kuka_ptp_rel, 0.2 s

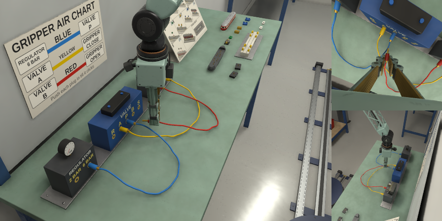R joints 41 45 103 1 33 -10, 620 -509 94, 0 1 -100, -53 -85 -1, 13. Torso joints 227. Base. Camera 916 181 750, -34 -69 -64, -90 44 0

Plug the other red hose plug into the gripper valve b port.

PTP_REL {A1 1.11, A2 1.58, A3 -2.31, A4 -0.02, A5 1.13, A6 6.57}
GRIP(0.2)
